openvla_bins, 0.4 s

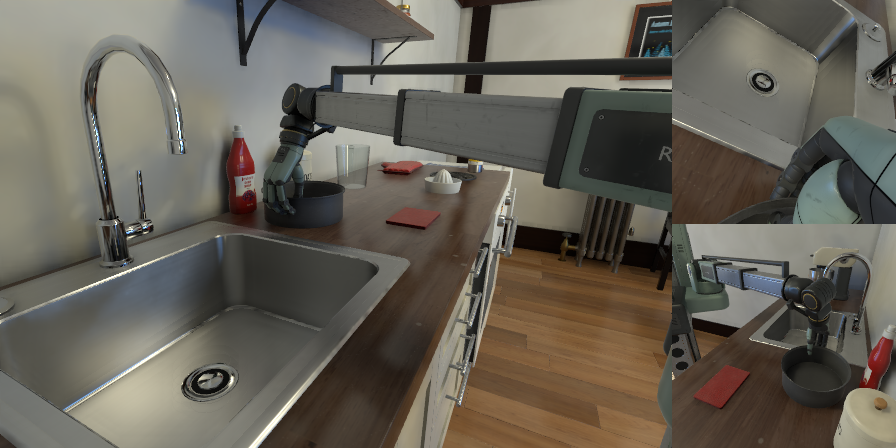R -97 -38 843, 16 85 49, -60 48 -64, 7, tips 15 38 122, 21 57 123, 4 63 125, -13 68 121. Camera 1178, 1 -95 -30

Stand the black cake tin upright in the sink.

135 86 112 129 100 117 117 128 116 129 128 138 128 128 136 128 128 133 128
